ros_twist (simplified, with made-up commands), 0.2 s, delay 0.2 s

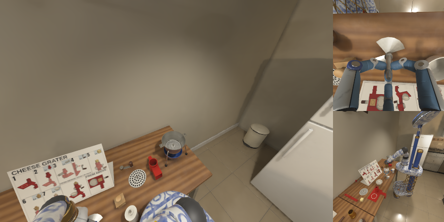R 307 370 92, 0 0 -100, 52 86 0, 9, tips 0 -13 132, 12 7 132, -10 5 132. Base. Camera 16 107 825, 71 -42 -57, -51 -86 0

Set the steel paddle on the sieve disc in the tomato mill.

twist: {linear: {x: 0.025, y: -0.097, z: 0.235}, angular: {x: -0.01, y: 0.01, z: 0.06}}
gripper: {position: 0.000}
thumb: {thumb_x: 0.000, thumb_y: 0.005, thumb_z: -0.001}
index: {index_x: -0.005, index_y: -0.003, index_z: -0.002}
middle: {middle_x: 0.006, middle_y: -0.003, middle_z: -0.002}
cmd_vel: {linear: {x: 0.000, y: 0.000}, angular: {z: 0.00}}
